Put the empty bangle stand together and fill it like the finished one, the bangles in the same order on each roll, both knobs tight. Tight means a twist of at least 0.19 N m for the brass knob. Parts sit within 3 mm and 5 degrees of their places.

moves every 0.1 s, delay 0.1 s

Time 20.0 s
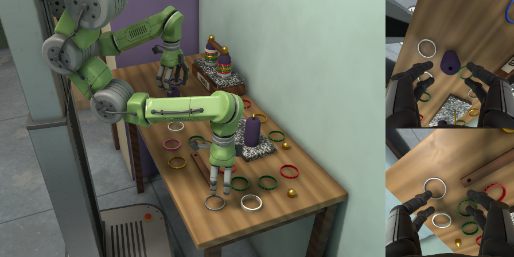C536 R513694450500600501515499599067t518458647i518541646m482541646r482459646e440635471 L474678570500600500560500580064t518540646i518460646m482460646r482540646e400634566

R490519481
R495511491
hold
hold
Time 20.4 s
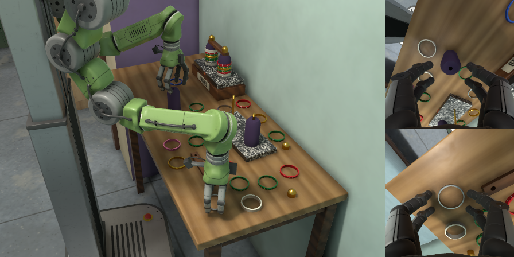C536 R509701442500600501515499599067t518458647i518541646m482541646r482459646e438637471 L474678570500600500560500580064t518540646i518460646m482460646r482540646e400634566

hold
hold
hold
R500500501 L499500501
hold
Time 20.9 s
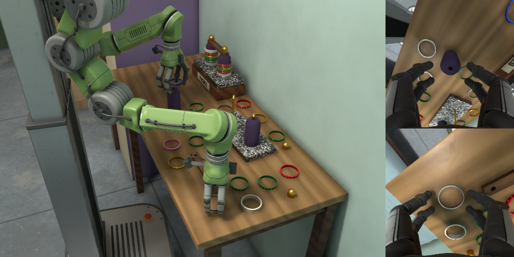C536 R509701443500600500515500599067t518458647i518541646m482541646r482459646e438637471 L474678570500600500560500580064t518540646i518460646m482460646r482540646e400634566

hold
L499499500
hold
R499500501t500503500i500497501m500497501r500503501 L499502500t500497500i500503500m500503500r500497500
R498504502t500508500i500491501m500491501r500509501 L499514501t500492500i500508500m500508500r500492500
R497508502t500512500i500488500m500488500r500512500 L498525502t500488500i500512500m500512500r500488500
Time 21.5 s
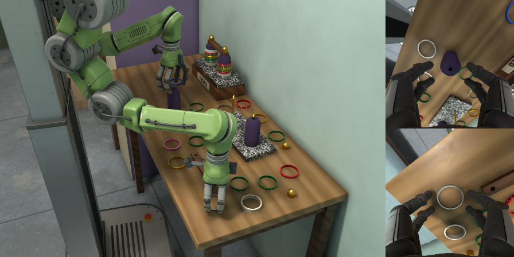C536 R509701443500600500515500599064t518460647i518540647m482540647r482460647e438637471 L474679570500600500560500580061t518538646i518461646m482461646r482539646e400634566

R498505501t500512500i500488500m500488500r500512500 L499524502t500488500i500512500m500512500r500488500
R499501501t500512500i500488500m500487500r500512500 L499516501t500489500i500512500m500512500r500488500
Rt500503499i500494499m500495499r500506499 L499508500t500496499i500506499m500506499r500494499
Rt500508497i500485496m500486496r500514496 Lt500493498i500512497m500512497r500488497
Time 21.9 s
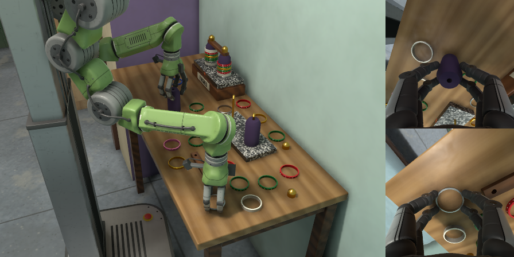C536 R509703444500600500515500599044t519471648i518531648m482530648r482470648e437638471 L474688571500600500560500580035t518525647i518474647m482474647r482526647e398638565

Rt500514495i500476492m500477492r500523492 Lt500490497i500515495m500516495r500485495
Rt500515495i500477492r500523492 Lt500489497i500516495m500517495r500484495
Rt500508497i500485495m500486496r500516495 Lr500484495
Rt499508498i500484495m500486496r500517495 Lt500489497m500517495r500484495
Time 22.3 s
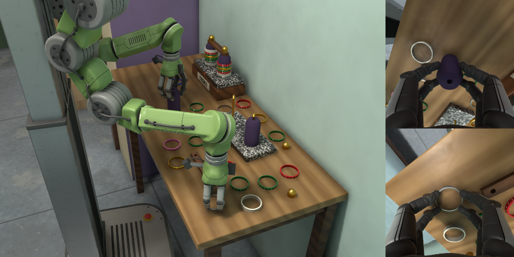C536 R509702444500600500515500599036t519475645i518527646m482525646r482473646e437638471 L474688571500600500560500580032t519524646i518476646m482475646r482525646e398638565

Rt499509497i500482494m500484495r500518494 Lt500489496i500516495m500517494r500483494
Rt499510497i500481494m500483494r500520493 Lt499488496
L500497500i500517494m500518494r500482494
L500484500i500518494
L502470499t500488496m500519494r500482494
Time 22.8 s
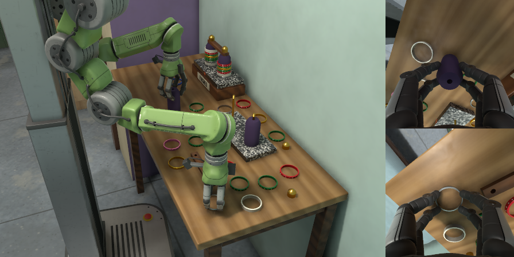C536 R509702444500600500515500599036t519475645i518527646m482525645r482473646e437638471 L474688571500600500560500580032t519524646i518476646m482476646r482524646e398638565

L510463493t500487495m500519493
L521462487i500519493m500520493r500481493
Re499501500 L531469481e536483504
Re500502500 L538476477e540480501
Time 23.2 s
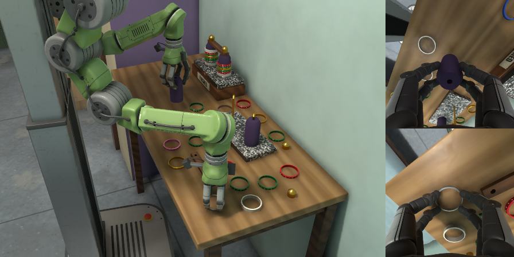C536 R509702444500600500515500599036t519475645i518527646m482525645r482473646e437638471 L478673568500600500560500580032t519524646i518476646m482476646r482524646e405633567

L541479475
L541480475
L540479475
L540478475
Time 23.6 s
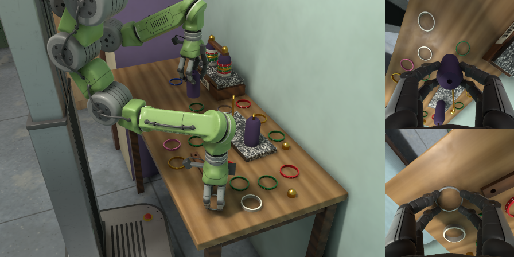C536 R509702444500600500515500599036t519475645i518527646m482525645r482473646e437638471 L496663558499600501560500580032t519524645i518476646m482476646r482524646e424625566

L540479476
L540479476
L541481475
R498503500 L540484476
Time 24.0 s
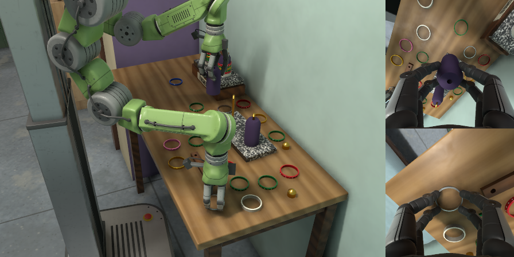C536 R509702444500600500515500599036t519475645i518527646m482525645r482473646e437638472 L514654547499600500560500580032t519524645i518476646m482476646r482524646e444618562

L532494480
L522503487
L510504494
hold
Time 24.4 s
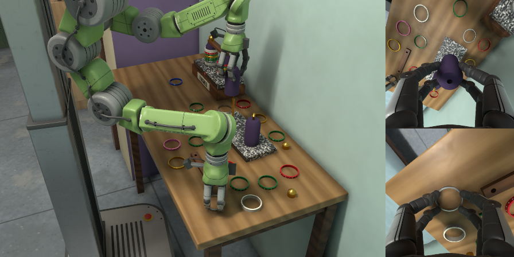C536 R509702443500600500515500599036t519475645i518527646m482525645r482473646e437638472 L528651539499600500560500580032t519524645i518476646m482476646r482524646e458614557

hold
L499500501
hold
L500501500
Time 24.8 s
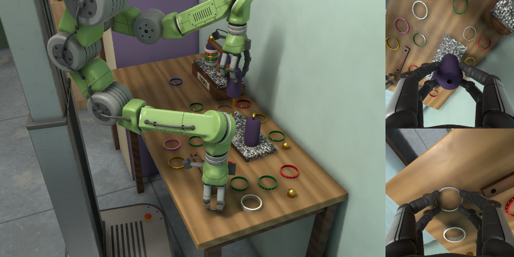C536 R509702444500600500515500599036t519475645i518527646m482525645r482473646e437638472 L529652538500600500560500580032t519524645i518476646m482476646r482524646e459615556

L500502500
L500502501
L499503501e499500501
L499504500e499499501
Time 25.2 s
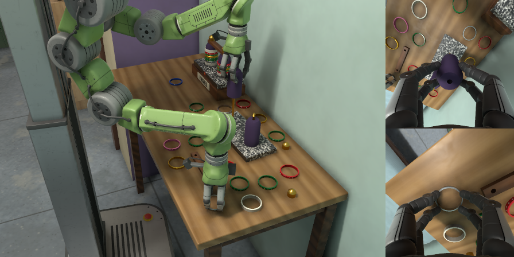C536 R509702444500600500515500599036t519475645i518527646m482525645r482473646e437638472 L529653538500600500560500580032t519524645i518476646m482476646r482524646e459616556

L499504500e498499500
Re500501500 L499504500e498499501
L499504500e499501500
L499504500e500503500
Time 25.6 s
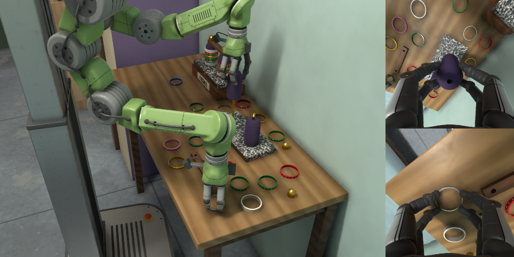C536 R509702444500600500515500599036t519475645i518527646m482525645r482473646e437637472 L529655539500600500560500580032t519524645i518476646m482476646r482524646e458615557

L499504500e500503500
L499504500t499487496i501519494m501520493r501481494e500502500
L499503500i501519494m501520493r501481494e499501500
L499502500i501519494m501520493r501481494
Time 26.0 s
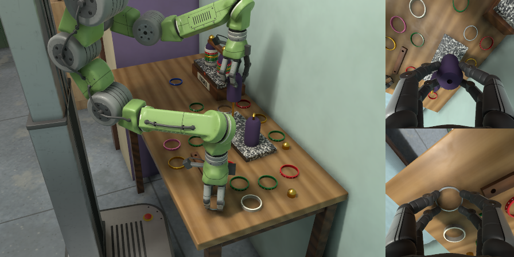C536 R509702444500600500515500599036t519475645i518527646m482525645r482473646e437638472 L529657539500600500560500580032t519524646i518476646m482476646r482524646e458617557

Li501519494m501520493r501481494
Li501519494m501520493r501481494
Li501519494m501520493r501481494
Re500508500 L499501500i501519494m501520493r501481494
